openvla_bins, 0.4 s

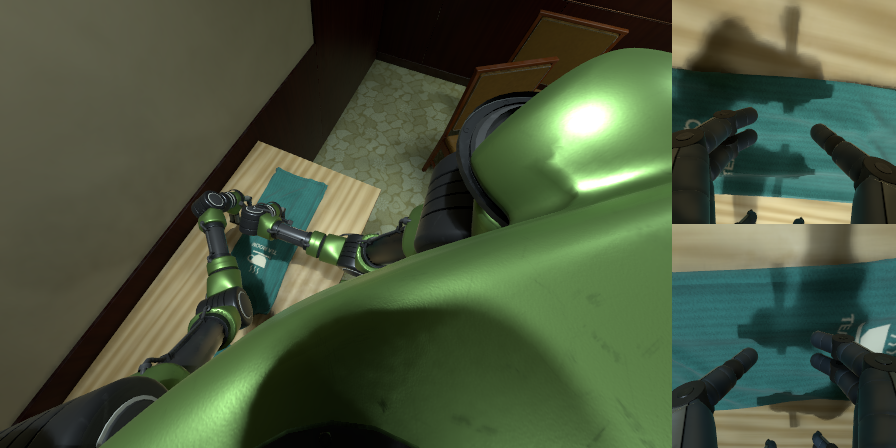R -233 7 920, -1 36 93, -34 88 -34, 50, tips 0 -34 145, 12 33 146, -12 33 146. L -377 -40 939, 0 36 93, 34 -88 34, 50, tips 0 34 145, 12 -33 146, -12 -33 146. Base. Camera 975, 0 -36 -93

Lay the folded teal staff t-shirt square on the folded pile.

128 128 128 128 128 128 102 128 128 128 128 128 128 128 128 128 128 128 128 128 128 128 102 128 128 128 128 128 128 128 128 128 128 128 125
